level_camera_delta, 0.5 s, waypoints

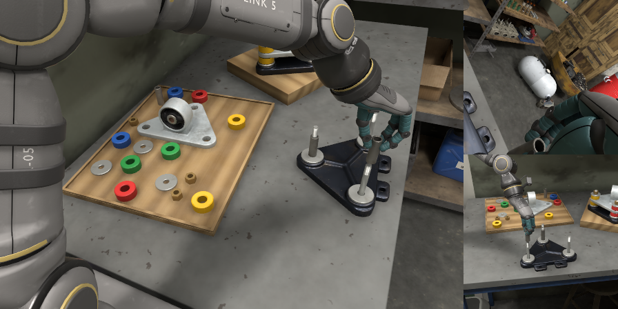R 200 371 424, 0 100 0, 100 0 -3, 8, tips 13 29 105, 20 49 105, 6 50 105. Base. Camera 516, -4 67 74, 100 6 0

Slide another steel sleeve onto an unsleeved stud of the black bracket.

R498509500500500500492t501510497i499495499m500495498 B500500500
